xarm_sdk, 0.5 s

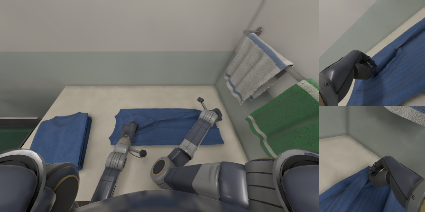R 469 -328 839, 34 0 -94, 33 -94 12, 0, tips 16 45 122, 22 57 126, 4 55 124, -13 50 122, -27 53 109. L 371 144 844, 49 -4 -87, -87 7 -50, 0, tips 18 -49 121, 25 -59 127, 4 -52 124, -12 -49 122, -28 -51 109. Base. Head 0 54. Camera 104 0 1455, 58 0 -81, 0 -100 0
right.set_servo_cartesian([468.7, -327.6, 838.8, 173.0, -18.6, 21.6])
right.set_gripper_position(0)
right.move_thumb(16.0, 45.1, 121.6)
right.move_index(22.3, 57.0, 125.7)
right.move_middle(3.5, 54.6, 124.2)
right.move_ring(-12.7, 50.3, 121.9)
right.move_little(-27.5, 52.7, 109.1)
left.set_servo_cartesian([371.0, 144.2, 843.6, -150.3, 0.0, -94.8])
left.set_gripper_position(0)
left.move_thumb(18.3, -49.4, 120.8)
left.move_index(24.9, -59.0, 126.8)
left.move_middle(3.5, -51.6, 124.0)
left.move_ring(-12.4, -49.2, 121.8)
left.move_little(-27.7, -51.3, 109.2)
base.move(0.0, 0.0, 0.0)
head.move(0.0, 54.4)

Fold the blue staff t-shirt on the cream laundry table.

right.set_servo_cartesian([468.0, -327.4, 837.7, 173.0, -18.7, 21.7])
right.move_thumb(18.2, 65.4, 111.5)
right.move_index(19.6, 40.7, 119.1)
right.move_middle(4.2, 48.5, 121.4)
right.move_little(-27.0, 53.3, 109.1)
left.set_servo_cartesian([370.3, 144.9, 840.1, -150.0, 0.0, -94.7])
left.move_thumb(18.3, -66.4, 111.5)
left.move_index(19.9, -38.0, 117.8)
left.move_middle(4.1, -47.1, 121.4)
left.move_ring(-12.4, -48.2, 121.8)
left.move_little(-27.7, -50.3, 109.2)
